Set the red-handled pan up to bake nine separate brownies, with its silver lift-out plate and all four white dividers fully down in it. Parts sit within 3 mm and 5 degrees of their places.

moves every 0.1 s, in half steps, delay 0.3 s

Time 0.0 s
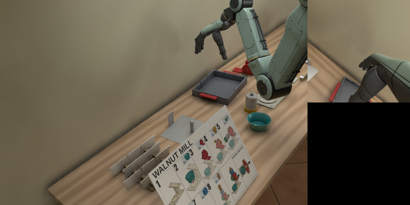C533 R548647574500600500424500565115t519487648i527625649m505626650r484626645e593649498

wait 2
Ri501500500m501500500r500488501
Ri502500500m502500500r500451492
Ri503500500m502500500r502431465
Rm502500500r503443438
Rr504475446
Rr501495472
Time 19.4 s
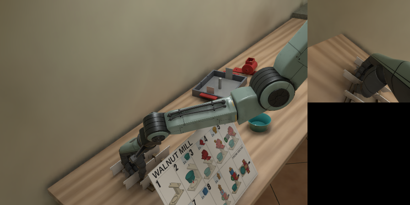C533 R463696449505600495429507570018t516536648i527575650m505573650r487549580e568616439

Rt500503500i500498500m500497500
Rt501511499i500490497m500491496
Rt501511499m500491496
Rt502512499i500490497m500491496
Ri500491496m500492496
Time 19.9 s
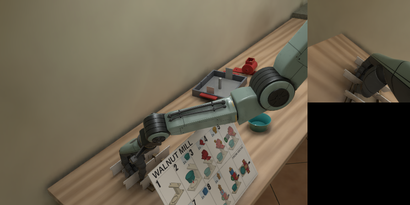C533 R463697449505600495429507570017t516537648i527575650m505572650r487549580e568616439

Rt503511497i500491496m501491495
Rt504516495i500491496
Rt505519494i499491496m501491495
Rt505521493
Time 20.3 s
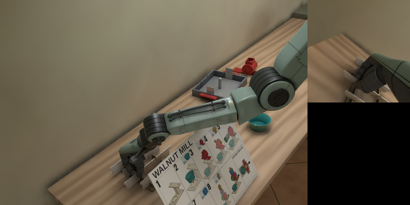C533 R463696449505600495429507570000t517546649i527564647m505564646r487549580e568616439

Rt505522492
Rt506522491
hold
hold
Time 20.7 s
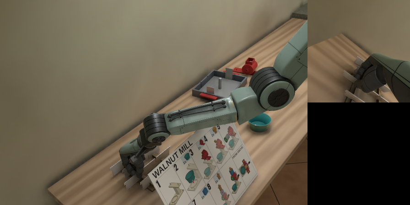C533 R463696449505600495429507570000t518547649i527563646m506563646r487549580e568616439

hold
hold
hold
hold
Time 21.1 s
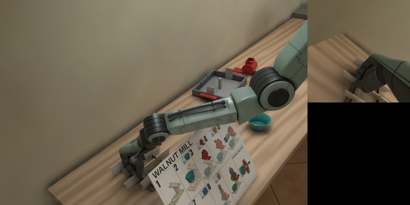C533 R463697449505600495428507570000t518547648i527563646m506563646r487549580e568616439

hold
R500488500
R500474500
R500460500
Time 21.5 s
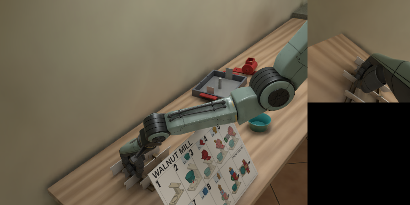C533 R463697449505600495428507570000t518547648i527563646m506563646r487549580e568616439

R503452505
R514456521
R527466543500498498500
R542476568
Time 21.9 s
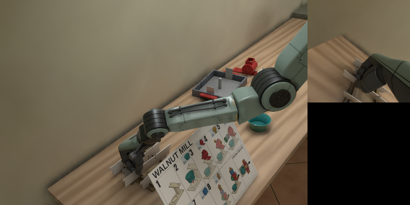C533 R463691449505600495428507570000t518547648i527563646m506563646r487549580e569617440

R554480590498496499500
R563482600
R565484603500496500500
R564486605500494500500
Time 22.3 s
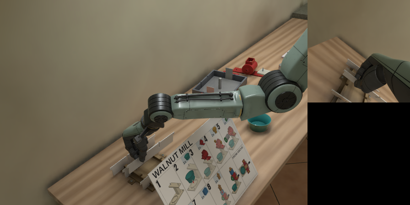C533 R468683458505600495428507569000t518547648i527563646m506563646r487549580e577621443

R564486605500496498500
R564484605500496498500
R564484605501496498500
R564486605501496498500
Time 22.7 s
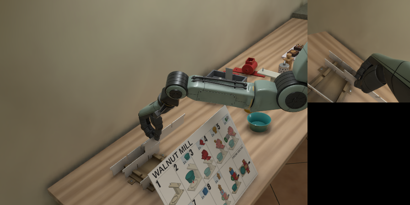C533 R482680480505600494425508566000t518547648i527563646m506563646r487549580e589627451

R564486604500496498500
R564486605500496498500
R562486606501496498500
R562488606501496498500
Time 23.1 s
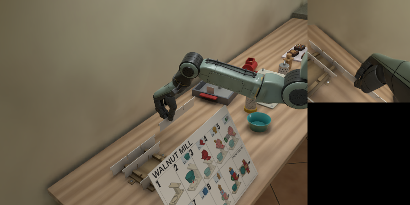C533 R497676504506600494423509563000t518547648i527563646m506563646r487549580e597629457

R564488605500496498500
R564490605500496500500
R564490605502496500500
R564490605501496498500
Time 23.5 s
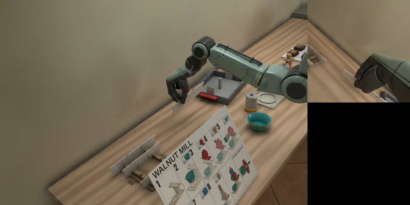C533 R511673528507599493421510561000t518547648i527563646m506563646r487549580e600628465

R564490605500496498500
R564490605
R566492605500498500500
R566496605498496500500
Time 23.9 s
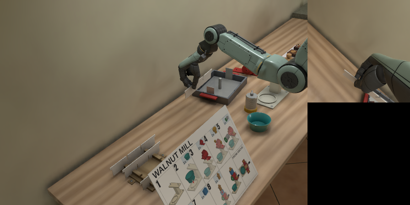C533 R525671551508599493419511558000t518547648i527563646m506563646r487549580e601625476

R563502600498496500500
R552518582
R540532558500498500500
R520532530
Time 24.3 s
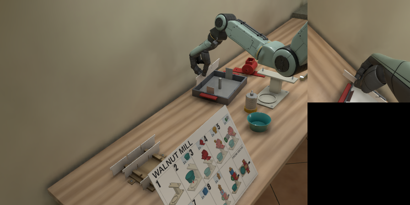C533 R539670575508599491417511555000t518547648i527563646m506563646r487549580e602619491

R506524509
R500514498
hold
hold
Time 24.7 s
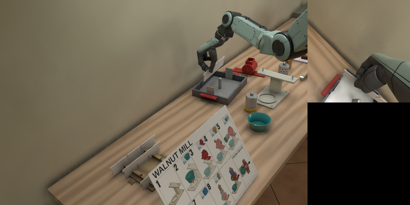C533 R548675589508599490416512553000t518547648i527563646m506563646r487549580e603612502

R500500500
hold
hold
hold
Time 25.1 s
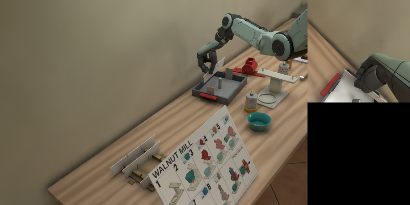C533 R548677588508599491416512554000t518547648i527563646m506563646r487549580e604612502

R500510500499502496500
R500522500496504493500
R498532500496502493500
R499536502499502494500
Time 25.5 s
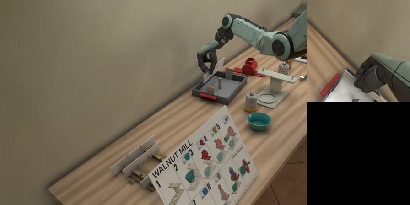C533 R548678589508599491417512554000t518547648i527563646m506563646r487549580e603612502

R500532500
R500524500
R500518500
R502514501
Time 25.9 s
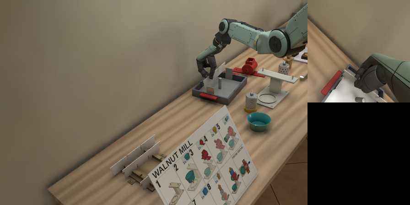C533 R548685589513598488418518555000t518547648i527563646m506563646r487549580e601610504

R503510503
R501506504502500500500
R500506500503500497500
R500508498505500497500
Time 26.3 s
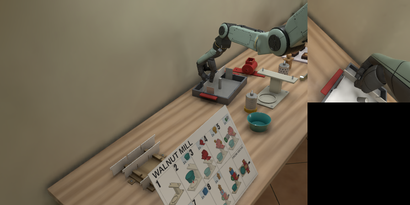C533 R548689589513598488418517555000t518547648i527563646m506563646r487549580e601609505

R500508498
R500506498503500497500
R497504497
R497506497500500500500
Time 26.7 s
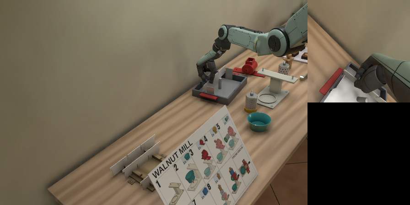C533 R548691589514599491419517556000t518547648i527563646m506563646r487549580e601609505

R500510498
R500516500
R500518500
R500520500
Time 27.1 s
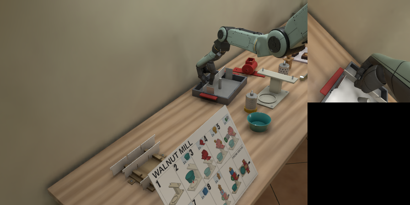C533 R548692589515598491419518556000t518547648i527563646m506563646r487549580e600610504

R500518500
R502516500
hold
R502504500
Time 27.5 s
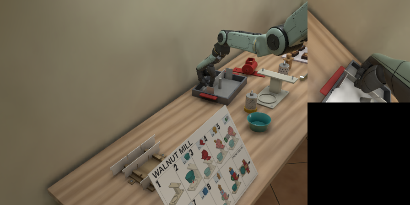C533 R548697589515598491419518556000t518547648i527563646m506563646r487549580e600608506

R500504500
hold
Rt500492500i500505500m500506501
Rt501494499
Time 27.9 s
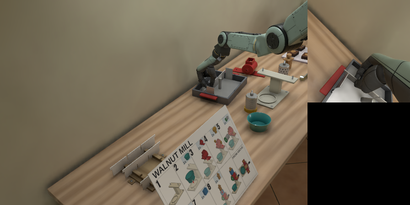C533 R548698589515598491419517556000t518547648i527563646m506562646r487549580e599608507

Rt502495499i499505500
Rt500492500i500508502m500507502
Rt499495501i500503502m500504503
Rt499497501i501499501
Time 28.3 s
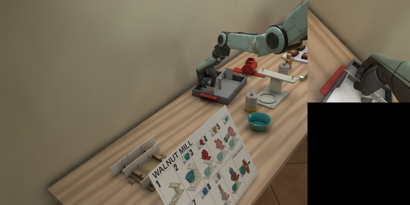C533 R548698589515598491419518556006t519542648i527567646m506567646r487549580e599607507

hold
Rt500501500i500499500
Ri500500501
hold
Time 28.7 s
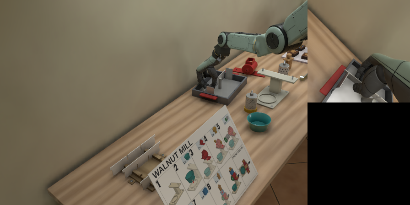C533 R548698589515598491419517556015t518537648i527570648m506572650r487549580e599607507

Ri500501501
Ri500502501
hold
R500498500
R500488500
R500474500
R496454493
R487438483
R469444460502502500500
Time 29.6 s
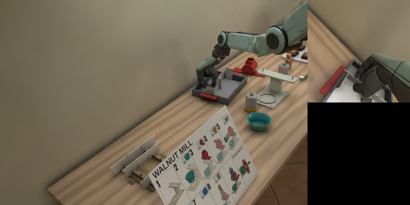C533 R548697589515598491419517556015t519537648i527571650m506572650r487549580e600608506

R453460436
R437474415504504499500
R426484403504504499500
R422494396504504499500
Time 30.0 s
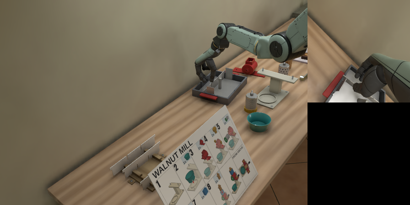C533 R545685585515599492419516557015t518537648i527571650m506572650r487549580e601614499

R418498395504504499500
R418500397504504499500
R419502399504504499500
R419504399504504501500
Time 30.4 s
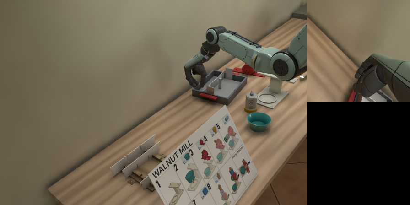C533 R530681565515599495421515560015t518537648i527571650m506572650r487549580e598622483

R419506399504504501500
R419504399504504499500
R417504399504504499500
R417504401504504499500
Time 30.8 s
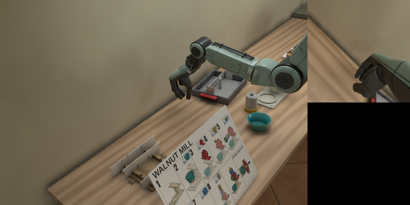C533 R512682542516599499423513563015t518537648i527571650m506572650r487549580e594625471

R419504401504504499500
R420502398504504501500
R420502398504504501500
R424506404506504500500
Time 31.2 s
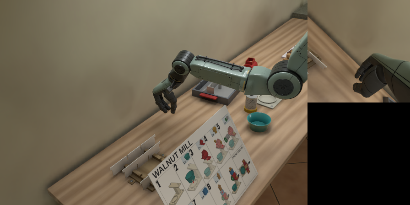C533 R494683519517599502426511566015t518537648i527571650m506572650r487549580e587624463

R431510414
R448518435502502500500
R469528458502502500500
R487538481
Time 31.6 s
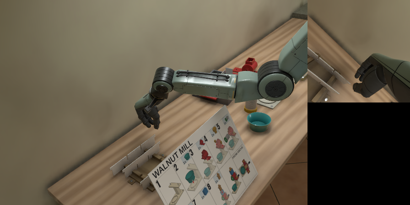C533 R476684497517598506428508569015t518537648i527571650m506572650r487549580e575619456

R497544495
R500542500
R500532500
R500520500
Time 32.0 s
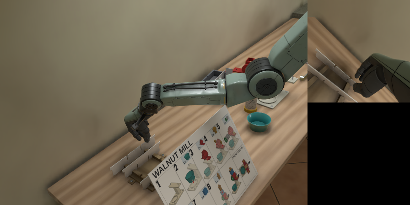C533 R468690487518598508429508570015t518537648i527571650m506572650r487549580e566614452

hold
hold
hold
Rt500503500i500497500m499497500
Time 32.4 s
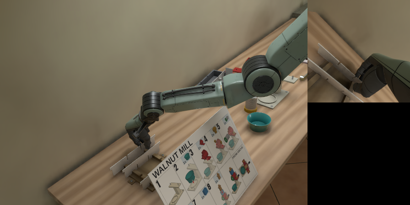C533 R468697487518598507429508570015t518537648i527571650m506572650r487549580e564612453

Rt501509500i500490497m500491496
Rt501510500m500491496
Rt501510498i500491496m501491495
Rt501510498i500491496m500494497
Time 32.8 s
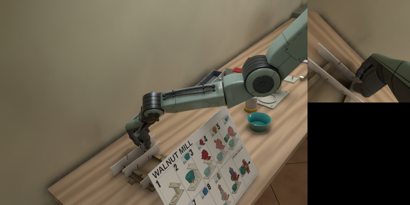C533 R468697487517598507429507570014t519538648i527571650m505571650r487549580e564612453

Rt502515496m500492496
Rt502516496i499491496m500492496
Rt502519494m501492495
Rt503522492
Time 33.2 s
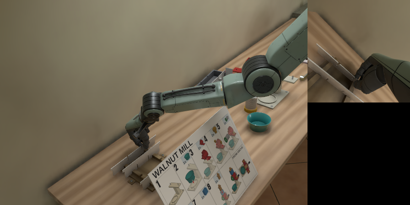C533 R468697487517598507429507570000t519545649i528563647m506562645r487549580e564612453

Rt503522491
hold
hold
R500488502
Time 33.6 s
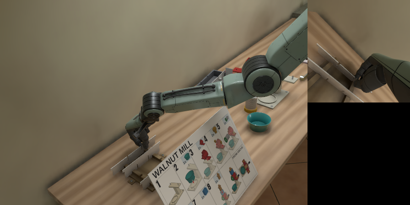C533 R468697487518598507429507570000t519546649i527563647m505562645r487549580e564612453

R500472502
R500458502
R503450503
R519454520
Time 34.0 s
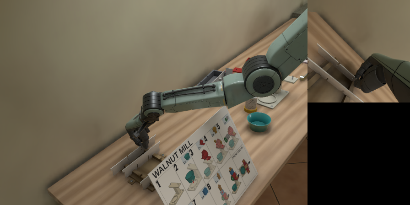C533 R468696487517598507429507570000t520547649i527563647m506562645r487549580e565613453

R541466541500498500500
R562474567498496500500
R579478583496496501500
R587482591498496499500
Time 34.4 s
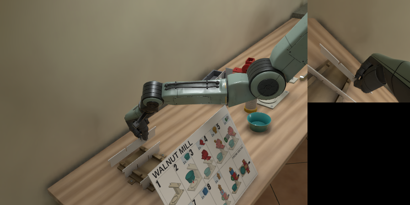C533 R470686489517598508429507570000t520547648i527564647m506562645r487549580e569616453

R590486593498494499500
R589488591
R589488591500496498500
R588488593500494498500
